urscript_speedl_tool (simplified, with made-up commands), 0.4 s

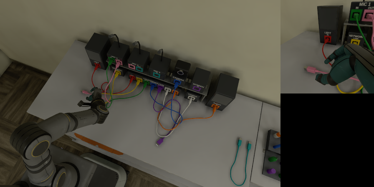R -273 941 437, -65 70 28, 39 0 92, 20, tips 13 17 104, 13 61 105, 6 37 62. Base. Camera 1000, -1 91 42, 100 1 0

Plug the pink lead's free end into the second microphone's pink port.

speedl(in_tool([0.002, 0.003, 0.012, 0.00, 0.00, 0.00]), a=5)
rq_move(196)
set_thumb([0.000, 0.007, 0.000])
set_index([0.000, -0.004, 0.000])
set_middle([0.000, 0.000, 0.000])
set_base([0.000, 0.000, 0.000])
